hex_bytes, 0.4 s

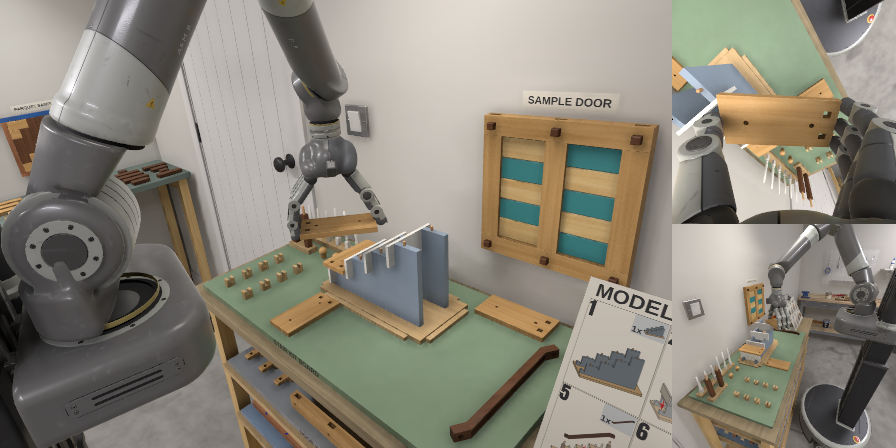R -43 370 855, -2 100 0, -100 -2 -3, 152, tips 0 -95 175, 30 80 178, 0 80 178, -30 79 178. Base. Camera 647, -4 41 91, 99 11 0

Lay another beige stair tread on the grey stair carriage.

3BF61E8DC7F3809257199800800800800800800800800800800800800800800800
